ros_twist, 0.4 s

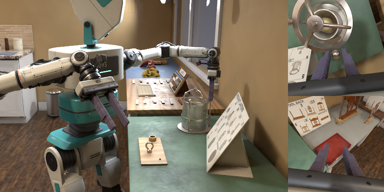R 562 -292 342, 76 -5 -64, -7 -100 0, 42. L 344 645 192, 0 0 -100, -46 89 0, 34. Base. Camera 1220 -905 682, -65 71 -27, 74 67 1

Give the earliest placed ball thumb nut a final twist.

right_twist: {linear: {x: 0.000, y: 0.000, z: 0.000}, angular: {x: 0.00, y: 0.00, z: 0.00}}
right_gripper: {position: 0.042}
left_twist: {linear: {x: -0.008, y: -0.022, z: 0.141}, angular: {x: 0.00, y: 0.00, z: 0.51}}
left_gripper: {position: 0.040}
cmd_vel: {linear: {x: 0.000, y: 0.000}, angular: {z: 0.000}}
